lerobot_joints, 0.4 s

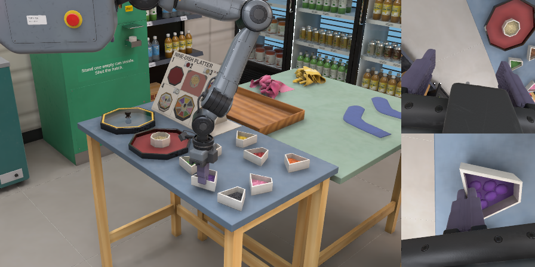R joints 11 80 -122 113 24 -32 -152, -55 -410 896, 0 0 -100, 81 -58 0, 2. L joints 129 -2 -109 116 -55 26 -151, 314 -63 1288, 0 0 -100, 0 -100 0, 94. Torso joints 654. Base. Camera -1350 -278 1674, 90 -9 -42, -10 -100 0
{"right_j1.pos": 10.8, "right_j2.pos": 79.6, "right_j3.pos": -121.7, "right_j4.pos": 113.2, "right_j5.pos": 24.2, "right_j6.pos": -31.7, "right_j7.pos": -152.0, "right_grip.pos": 3, "left_j1.pos": 128.7, "left_j2.pos": -2.0, "left_j3.pos": -109.1, "left_j4.pos": 115.6, "left_j5.pos": -54.6, "left_j6.pos": 26.4, "left_j7.pos": -150.5, "left_grip.pos": 100, "t1.pos": 653.7, "forward.pos": 0.0, "left.pos": 0.0, "turn_left.pos": 0.0}

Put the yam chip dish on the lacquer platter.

{"right_j1.pos": 14.2, "right_j2.pos": 88.3, "right_j3.pos": -117.8, "right_j4.pos": 124.0, "right_j5.pos": 16.6, "right_j6.pos": -34.5, "right_j7.pos": -141.3, "right_grip.pos": 0, "left_j1.pos": 128.8, "left_j2.pos": -2.0, "left_j3.pos": -109.1, "left_j4.pos": 115.6, "left_j5.pos": -54.6, "left_j6.pos": 26.4, "left_j7.pos": -150.6, "left_grip.pos": 100, "t1.pos": 653.6, "forward.pos": 0.0, "left.pos": 0.1, "turn_left.pos": 0.0}
